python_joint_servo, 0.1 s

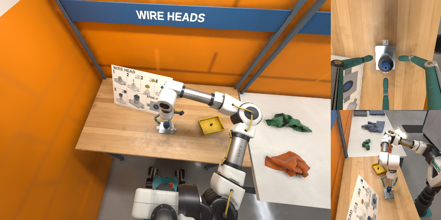R joints 109 24 -91 101 -77 92 108, 451 23 93, -1 0 -100, -86 51 1, 78, tips 0 -47 199, 38 23 199, -39 22 199. Torso joints 279. Base. Head 5 62. Camera 127 0 905, 46 4 -89, 9 -100 0
arm.servo_j([1.895, 0.415, -1.593, 1.764, -1.351, 1.604, 1.891])
arm.gripper.move(0.078)
arm.move_thumb(0.000, -0.047, 0.199)
arm.move_index(0.038, 0.023, 0.199)
arm.move_middle(-0.039, 0.022, 0.199)
torso.move(0.279)
base.move(0.000, 0.000, 0.000)
head.move(0.085, 1.083)

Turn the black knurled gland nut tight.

arm.servo_j([1.927, 0.424, -1.546, 1.767, -1.323, 1.646, 1.725])
arm.gripper.move(0.108)
arm.move_thumb(0.000, -0.063, 0.199)
arm.move_index(0.053, 0.031, 0.199)
arm.move_middle(-0.054, 0.031, 0.199)
